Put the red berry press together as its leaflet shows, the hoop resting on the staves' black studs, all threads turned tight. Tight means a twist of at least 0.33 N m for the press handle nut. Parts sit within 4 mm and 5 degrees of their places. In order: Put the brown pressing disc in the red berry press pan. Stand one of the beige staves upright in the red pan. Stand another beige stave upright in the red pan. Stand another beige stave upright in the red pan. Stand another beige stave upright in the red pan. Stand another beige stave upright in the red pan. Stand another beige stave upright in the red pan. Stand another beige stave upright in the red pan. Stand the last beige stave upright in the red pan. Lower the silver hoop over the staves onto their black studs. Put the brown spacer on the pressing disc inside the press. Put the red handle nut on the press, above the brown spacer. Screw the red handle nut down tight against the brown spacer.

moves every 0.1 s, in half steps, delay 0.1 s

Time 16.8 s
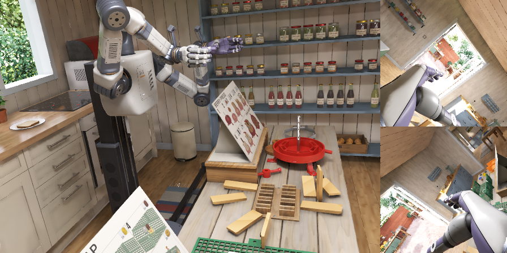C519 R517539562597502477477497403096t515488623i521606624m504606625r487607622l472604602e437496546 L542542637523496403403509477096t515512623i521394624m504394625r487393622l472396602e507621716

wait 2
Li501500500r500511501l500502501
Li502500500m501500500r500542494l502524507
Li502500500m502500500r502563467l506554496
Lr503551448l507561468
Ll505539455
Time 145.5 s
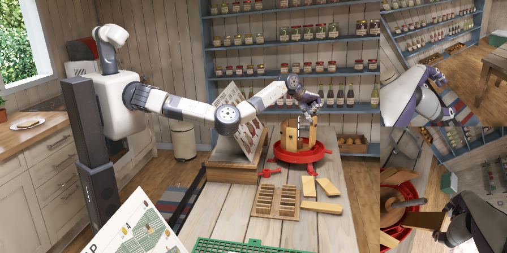C519 R625627593532591472566500575027t515518625i515575626m506544568r490541560l479540555e526604550 L444632750545586478440512421053t515487624i524419626m507419625r490460566l479461560e325592728

R501502498t499508499i501492499m500500498r500500498l500500499
R503504497t499509498i501491498m500500497l500501498
R506506494500498500500t499510498i501489498r500501497
R508506496500496500500t501510498m500500497l500501498
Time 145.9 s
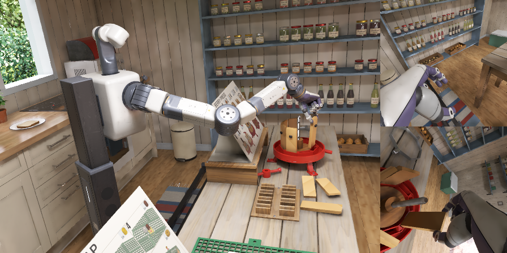C519 R625627593532591472566500575026t514518624i515575625m506544566r490541559l478540554e526604550 L444632750545586478440512421053t515487624i524419626m507419625r490460566l479461560e325592728

R505508497t501511499i501490499m500501498r499501498l500501498
R503510499m500501498r499501498
R500510500
R497508501
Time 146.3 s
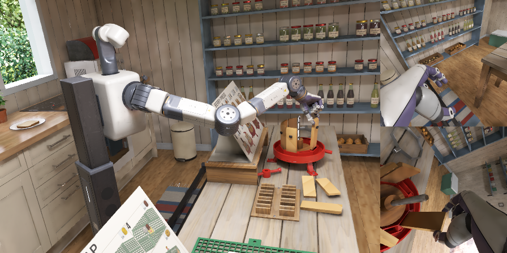C519 R626629592532591473565500576026t514519624i515575626m506545563r490543557l478542551e526604550 L444632750545586478440512421053t515487624i524419626m507419625r490460566l479461560e325592728

R494508505
R492506506
R494506505
R497508501
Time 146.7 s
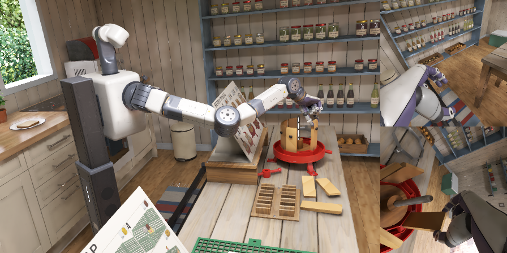C519 R625631593532591473565500576026t514519625i515575626m506545563r490543556l478542551e526605549 L444632750545586478440512421053t515487624i524419626m507419625r490460566l479461560e325592728

R499510502
R499510502
R500508500
hold
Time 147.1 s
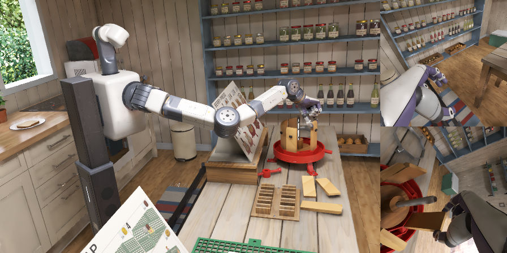C519 R625633594532591473565500576026t515519625i515575626m506545563r490543556l478542551e526606549 L444632750545586478440512421053t515487624i524419626m507419625r490460566l479461560e325592728

hold
hold
R498510499
R498518499t501507499i501492499
R500516500t500502500i500497500
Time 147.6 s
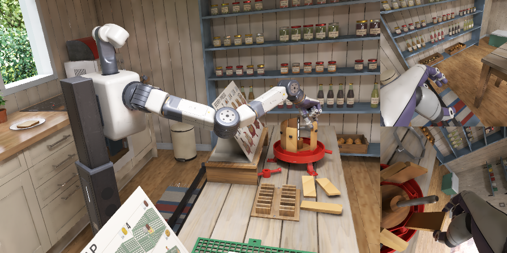C519 R625634594532591473565500576026t515519625i515575626m506545563r490543556l478542551e525607549 L444632750545586478440512421053t515487624i524419626m507419625r490460566l479461560e325592728

Rt500499500i500501500
Rt500497500i500503500
Rt500497500i500504500
hold
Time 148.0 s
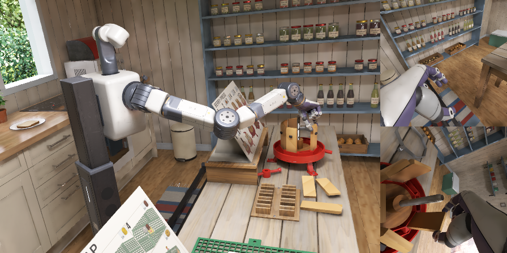C519 R625636593532591473565500576029t515517625i515577626m506545563r490543556l478542551e525607549 L445632750545586478440512421053t515487624i524419626m507419625r490460566l479461560e325592728

Ri500501500m500499504r500499502l500499501
Rm500498507r500498506l501498505
R500496500i500499500m500498507r500499505l500499503
R500478500m500500506r500499503l501499505
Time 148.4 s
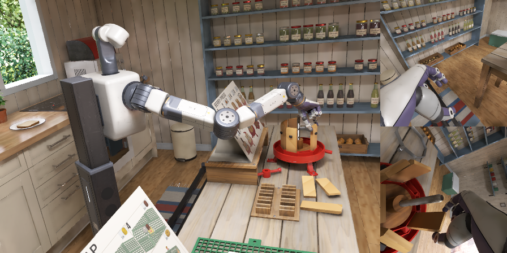C519 R625636593532591473565500576032t515515625i515579626m506544567r490542558l478541553e525607549 L444632750545586478440512421053t515487624i524419626m507419625r490460566l479461560e325592728

R500460494501502498500t500497500i500503500m500501504r500500502l501499504
R498456472504508495500m500501503r500500502
R496464446507516492500m500500502r500500502l500499502
R492474418510524488500r500500502
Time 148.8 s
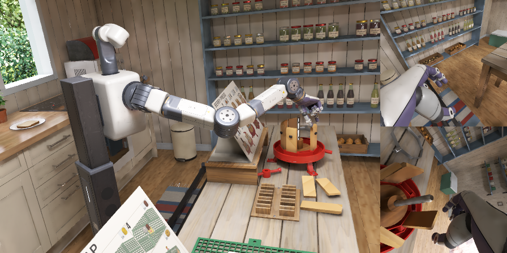C519 R625629591533590473566498575034t515513625i515581626m506544573r490541563l479539558e525605547 L444632750545586478440512421053t515487624i524419626m507419625r490460566l479461560e325592728

R492482399511528485500r500500502l500500501
R491500390507534485500r500500502
R491520394503536490500
R495542404499536496500r500499501
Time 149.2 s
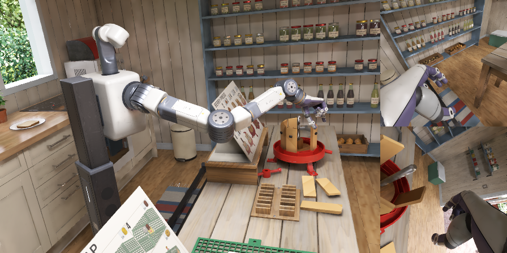C519 R623626572536589472579487559036t515512625i515582626m506543574r490541565l478539559e518603531 L444632750546586478440512421053t515487624i524419626m507419625r490460566l479461560e325591728

R496562413496536499500
R498578422494536505500
R500586429493536508500
R500592433493534510500
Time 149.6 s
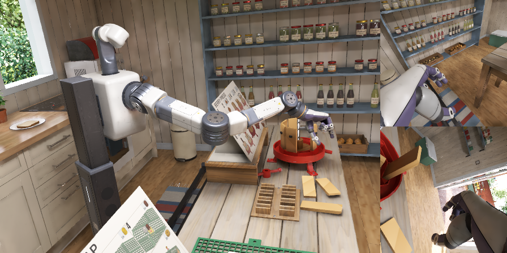C519 R622637553529588462592486537036t515512625i515582626m506543574r490540566l478539560e513602524 L444632750546586478440512421053t515487624i524419626m507419625r490460566l479461560e325591728

R499592437492532512500
R498590439494532513500
R499586445494530511500
R500574460496522507500
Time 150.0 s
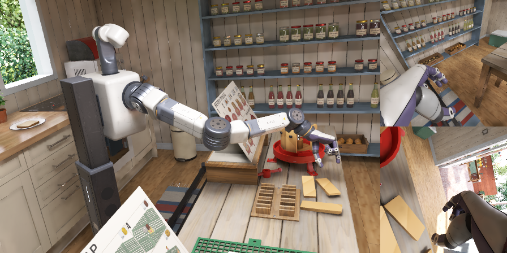C519 R622656538511588453599496514036t515512625i515582626m506543574r490540566l478539560e515609529 L444632750545586478440512421053t515487624i524419626m507419625r490460566l479461560e325592728

R501558477496514505500
R499534489497508501500
hold
hold
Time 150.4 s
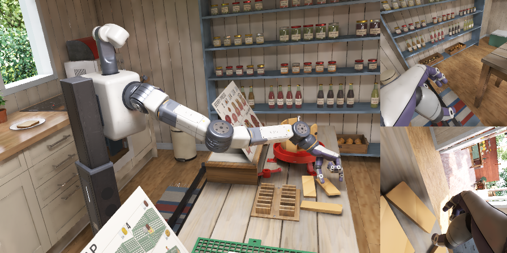C519 R621669532501587450600500502036t515512625i515582626m506543574r490540566l478539560e517614536 L445632750545586478440512421053t515487624i524419626m507419625r490460566l479461560e325592728

R500498500500500500500
hold
R502504501
R502520494
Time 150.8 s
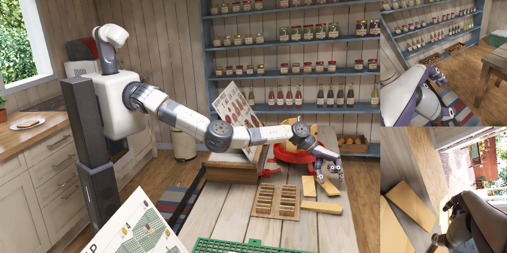C519 R621669532501587450600500502036t515512625i515582626m506543574r490540566l478539560e517614536 L444632750546586478440512421053t515487624i524419626m507419625r490460566l479461560e325592728

R500536485500502500500
R498546479
R500544481t500504500i500496500
R500536485
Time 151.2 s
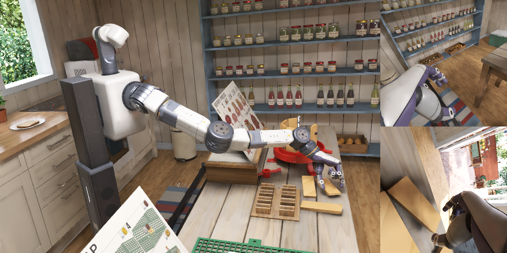C519 R621675530501587450600500501036t515512625i515582626m506543574r490540566l478539560e517616539 L444632750545586478440512421053t515487624i524419626m507419625r490460566l479461560e325592728

R501522492t500504500i500495500
R499512496t500504500i500495500
Rt500504500i500494500
Rt500504500i500494500
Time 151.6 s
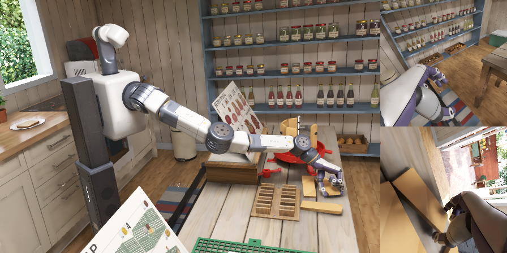C519 R621681528501587450600500501029t515516625i515577626m506543574r490540566l478539560e517618541 L444632750545586478440512421053t515487624i524419626m507419625r490460566l479461560e325592728

Rt500503499i500496499
R501502498t500505499i501495499m500500497r500501498l501500498
Rr500500497
R499496502502500501500t500507499i500493499m500500497r500500497l501500497
R501488504506500500500i500493499m500500497r500500497
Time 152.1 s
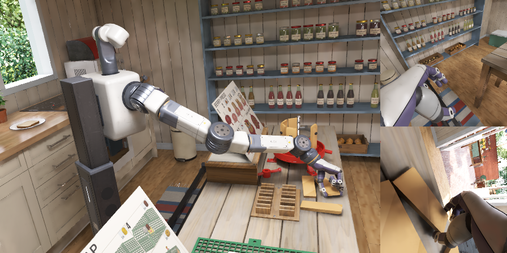C519 R621681527501587450600500501027t515517624i515574626m506543572r490540564l479539558e517618541 L444632750545586478440512421053t515487624i524419626m507419625r490460566l479461560e325592728

R501476504513500500500
R500466506519500500500m500500497r500501498l500501498e496478472
R499452510527500500500
R500442513534500500500
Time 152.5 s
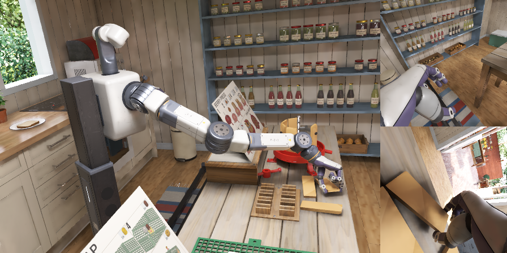C519 R621677529501590457600500501026t515517624i514574625m507544569r490540562l479539556e517616537 L445632750545586478440512421053t515487624i524419626m507419625r490460566l479461560e325591728

R500434513535500501500
R500430515537500501500
R499422516540500500500
R500420519538500499500
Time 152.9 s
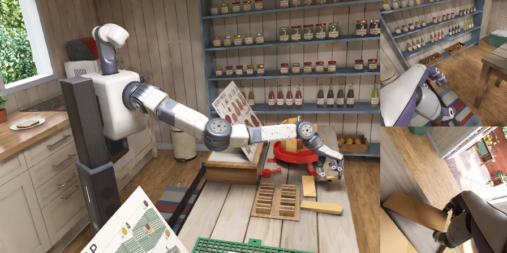C519 R621664532500598481600500501026t515517624i514574625m507543567r490541561l479540555e515610531 L444632750546586478440512421053t515487624i524419626m507419625r490460566l479461560e325591728

R497416524532500500500
R495414534525498502500
R492414546518498502500
R489412555513498500500
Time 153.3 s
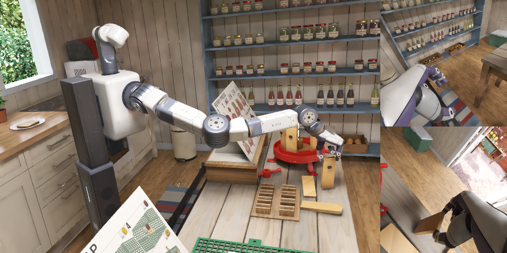C519 R621647539500600504600500501026t515517624i514574625m507543567r490541561l479540555e515605527 L444632750545586478440512421053t515487624i524419626m507419625r490460566l479461560e325591728

R484416570506496500500
R482422578
R483436587502496501500
R484450591
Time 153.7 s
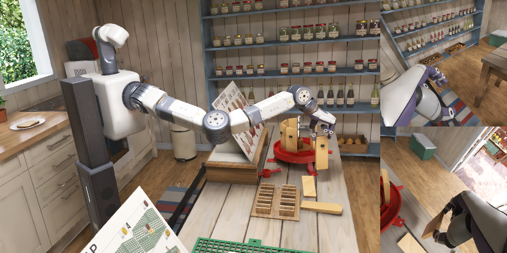C519 R617629553500600510600500504026t515517624i514574625m507543567r490541561l479540555e516601526 L444632750545586478440512421053t515487624i524419626m507419625r490460566l479461560e325592728

R486470592500496500500
R489486589
R492502584
R495514574
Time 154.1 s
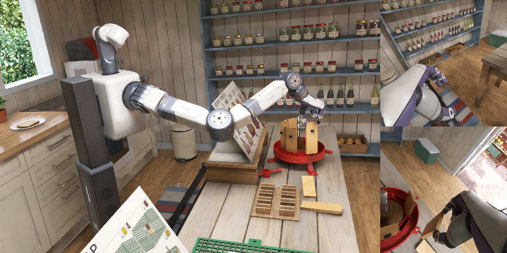C519 R614622571500600510600499506026t515517624i514574625m507543567r490541561l479540555e519602532 L444632750545586478440512421053t515487624i524419626m507419625r490460566l479461560e325592728

R496520560
R497520543
R497514529
R498508518
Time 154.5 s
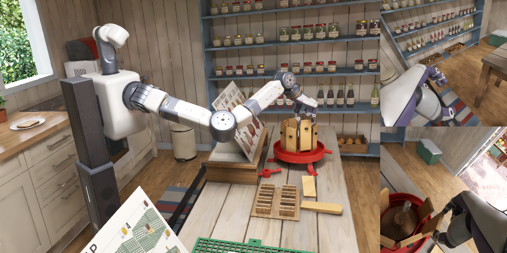C519 R613625584500600510600500506026t515517624i514574625m507543567r490541561l479540555e521606539 L445632750545586478440512421053t515487624i524419626m507419625r490460566l479461560e325591728

R499504508
hold
R500500500
hold
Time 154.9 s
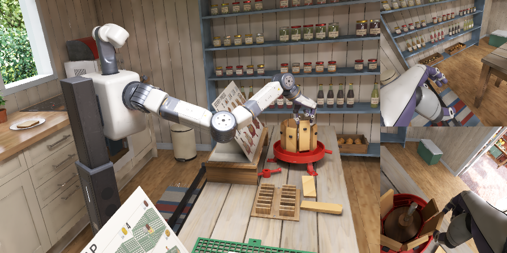C519 R613627587500600510600500506026t515517624i514574625m507543567r490541561l479540555e522607540 L444632750545586478440512421053t515487624i524419626m507419625r490460566l479461560e325591728

R500500500t500508499i501491499r500501499l500500499
R501504503t501511498i502489498m500501498r500501498l500501498
R501506503499500502500r500501497
R501508503m500500497l500501498
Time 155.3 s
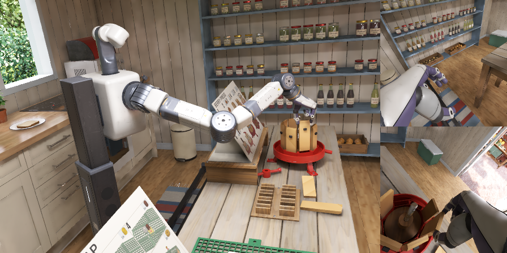C519 R613627587500599510600499506026t515518624i515574626m507544567r490542560l478540554e522607540 L444632750545586478440512421053t515487624i524419626m507419625r490460566l479461560e325591728

R502510501m500501497r500501498l500501498
R501510498r500501498
R500508494
R500508494
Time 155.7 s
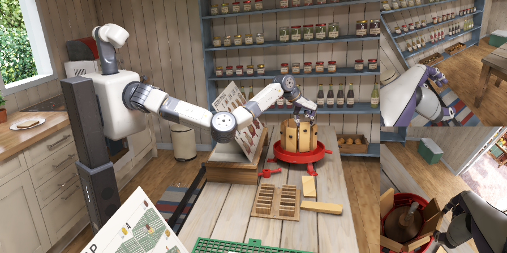C519 R613629587499600510600500506026t515518624i515574625m507545564r490542557l478542552e522608541 L444632750545586478440512421053t515487624i524419626m507419625r490460566l479461560e325591728

R499510497
R500512500
R500512500
hold
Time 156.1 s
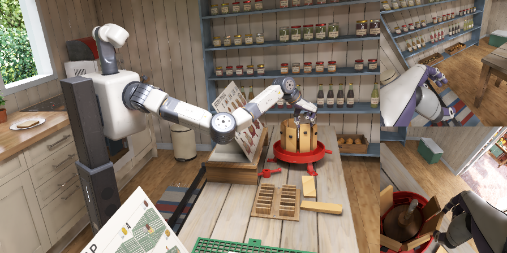C519 R613631586499600510600500506027t515518624i515574625m507545563r490543556l478542551e521608540 L444632750545586478440512421053t515487624i524419626m507419625r490460566l479461560e325591728

hold
hold
R500508500
R500518500t501508499i501492499
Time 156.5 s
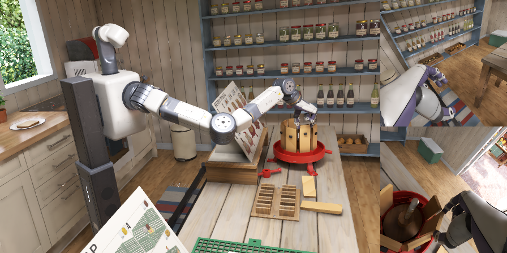C519 R613632586499600510600500506027t515518624i515574625m507545563r490543556l478542551e521609540 L444632750545586478440512421053t515487624i524419626m507419625r490460566l479461560e325591728

R500516500t500503500i500497500
R500506500t500499500i500501500
Rt500497500i500503500
hold
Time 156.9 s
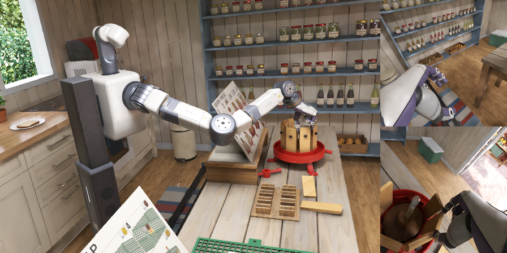C519 R613635586499600510600500506029t515516624i515575626m507545563r490543556l478542551e521610540 L445632750545586478440512421053t515487624i524419626m507419625r490460566l479461560e325591728

Rt500498500
R500496500t500499500i500502500m500499502r500499502l500499501
R500482500
R499464497502498501500
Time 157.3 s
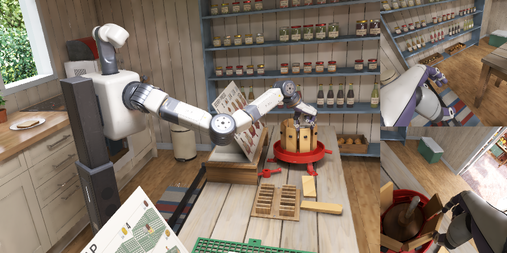C519 R613634586499600510600500506031t515515624i515577626m507545564r490542557l478541552e521609540 L444632750545586478440512421053t515487624i524419626m507419625r490460566l479461560e325591728

R492460479504492499500t500501500m500500502r500500502l500500501
R483470455508486501500m500499505r500499504l500500502
R472484428512480502500m500500506r500499504l501498506e465472424
R466492409516476503500m500500506r500499505
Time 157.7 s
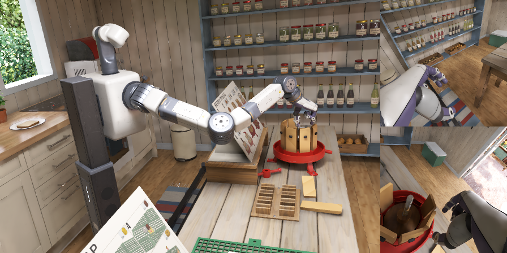C519 R611627581498599514599500513031t515515624i515578626m507544568r490541561l478541554e520607536 L444633750546586478440512421053t515487624i524419626m507419625r490460566l479461560e325591728

R463492404518474504500m500500504r500499504
R462490408517476505500m500500503r500500502l500500502
R456490419511482504500r500500502e458504455
R451494430508488502500
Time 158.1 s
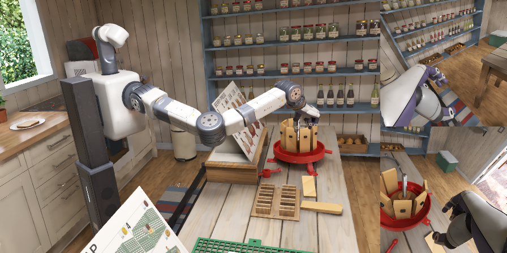C519 R603625561492597524595500530030t515515624i515578626m507544573r490540565l478539559e510600519 L444632750546586478440512421053t515487624i524419626m507419625r490460566l479461560e325591728

R439496434
R425494438497502501500
R413494445492510499500
R403494455488520498500
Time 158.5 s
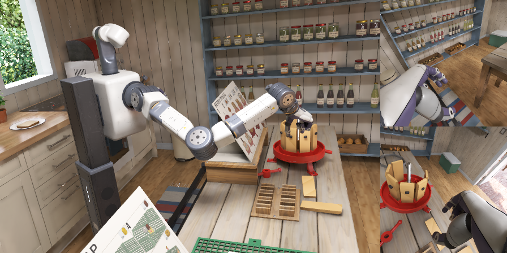C519 R590623548492596525595500532031t515515624i515578626m506544574r490540566l478539559e500610514 L445632750546586478440512421053t515487624i524419626m507419625r490460566l479461560e325591728

R398494464484526499500
R402492471484528499500
R411494476484526499500
R428496481487522500500
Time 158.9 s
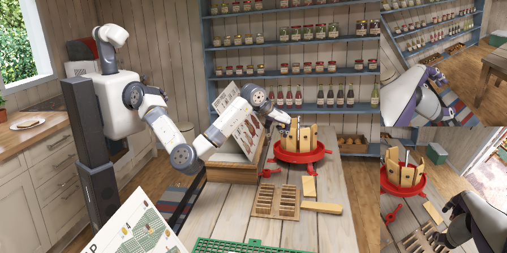C519 R570621540498599516599499515031t515515624i515578626m506544574r490540566l478539559e486623511 L444632750546586478440512421053t515487624i524419626m507419625r490460566l479461560e325591728

R451498489491516501500
R477502495495508503500
hold
hold
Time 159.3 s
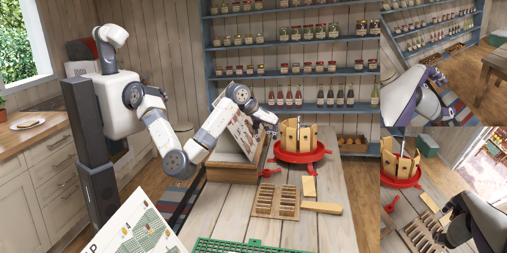C519 R561621538499599510600500506031t515515624i515578626m506544574r490540566l478539559e479627510 L444632750546586478440512421053t515487624i524419626m507419625r490460566l479461560e325591728

hold
hold
hold
B503502509
B510506525
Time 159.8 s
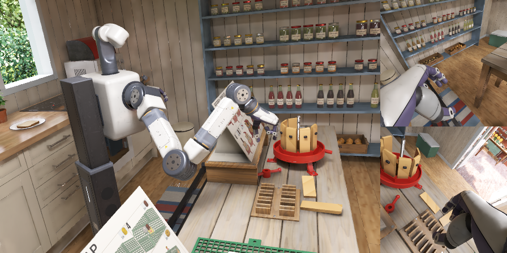C519 R561621538499599510600500506031t515515624i515578626m506544574r490540566l478539559e479627510 L444632750546586479440512421053t515487624i524419626m507419625r490460566l479461560e325591728

B516509540
B519510546
R500498506 B516509539
B510505522
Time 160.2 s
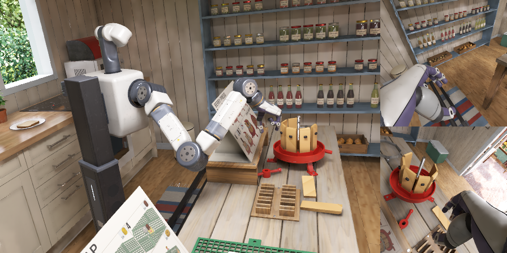C519 R570621565498600510598501518031t515515624i515578626m506544574r490540566l478539559e490627525 L430633762548586484450512414053t515487624i524419626m507419625r490460566l479461560e316591726

hold
hold
hold
hold
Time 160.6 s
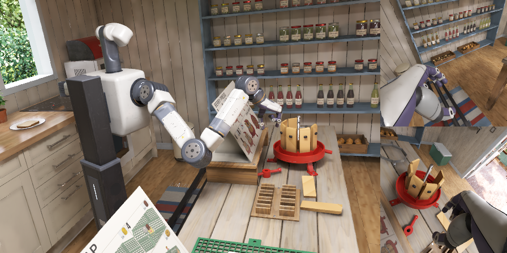C519 R572621569497599510598501520031t515515624i515578626m506544574r490540566l478539559e495627531 L427632763548586485451512413053t515487624i524419626m507419625r490460566l479461560e312591725

hold
hold
hold
hold
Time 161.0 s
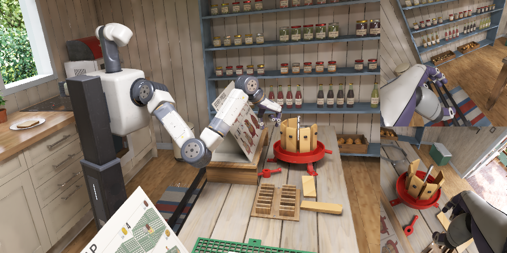C519 R572621570498599510598500520031t515515624i515578626m506544574r490540566l478539559e494627531 L427632764548586485451512413053t515487624i524419626m507419625r490460566l479461560e312591725

R500506500e500506500 L500506500e500506500
R499520502e500522500 L499522502e500522500
R499538502e500538500 L500540500e500538500
R500550500e498548499 L500550500e500546500
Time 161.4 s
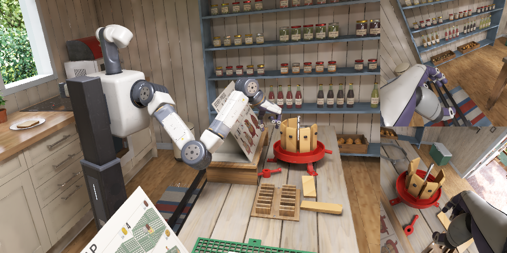C519 R572624570498599510598500520031t515515624i515578626m506544574r490540566l478539559e494629531 L427635764548586485451512413053t515487624i524419626m507419625r490460566l479461560e312593725

R501554498e496550501 L500552500e500548500
R500550500e497546501 L500548500e500546500
R500538500e502540501 L500538500e500542500
R500520500e506526500 L500520500e500528500
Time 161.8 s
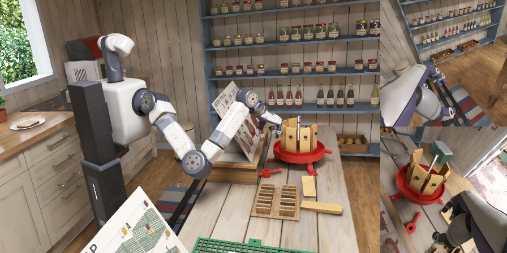C519 R572635569498599510598500520031t515515624i515578626m506544574r490540566l478539559e494639531 L427646764548586485451512413053t515487624i524419626m507419625r490460566l479461560e312603725

hold
hold
hold
hold
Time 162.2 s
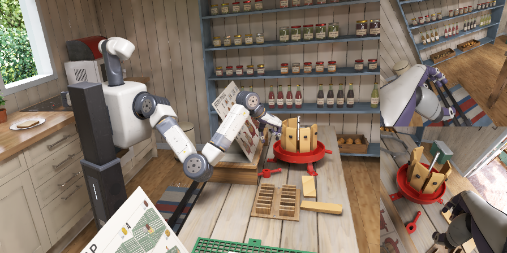C519 R572636569498599510598500520031t515515624i515578626m506544574r490540566l478539559e495642531 L427647764548586485451512413053t515487624i524419626m507419625r490460566l479461560e312607725

R500480500502508501500t500498500i500502500
R501458498504518501500
R508452494505528497500
R517464486505534497500
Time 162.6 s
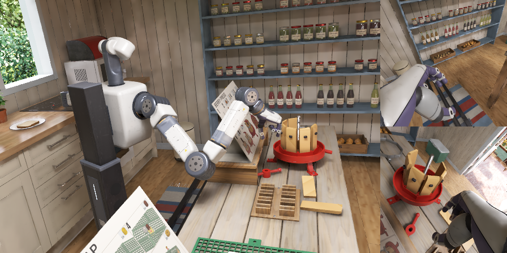C519 R572631569498599512599500511033t515514624i515580626m506544574r490540566l478539559e497640531 L427647764548586485451512413053t515487624i524419626m507419625r490460566l479461560e312607725

R528484479504538495500
R535502475502538494500
R540516473501540492500
R541522469499540491500
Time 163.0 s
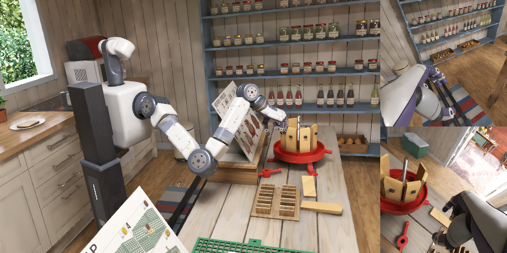C519 R578628565506599514599497484033t515514624i515580626m506544574r490540566l478539559e499638531 L427647764548586485451512413053t515487624i524419626m507419625r490460566l479461560e312607725

R541528469499540491500
R543530470499540491500e501496498
R543530470498540493500
R544528468496540492500
